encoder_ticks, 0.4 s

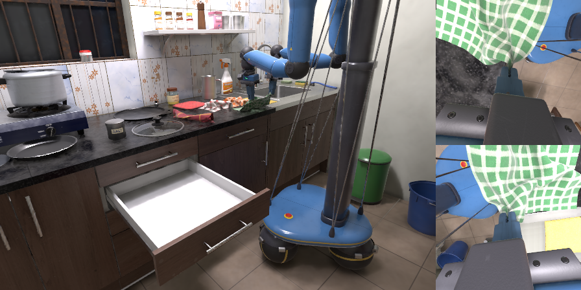R joints -22 -13 118 7 -100 -57, 336 -82 901, 3 14 -99, 99 -16 0, 2. L joints -17 -8 113 9 -104 -80, 366 96 901, -2 -15 -99, -99 15 0, 2. Torso joints 774. Base. Camera -372 1287 1182, 59 -72 -37, -78 -63 -4
1794,1900,3390,2127,906,1400,2,1859,1960,3335,2147,863,1138,2,774,0,0,2048

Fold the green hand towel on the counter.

1760,1885,3476,2136,879,1442,1,1946,1931,3434,2186,810,1072,0,774,0,0,2048
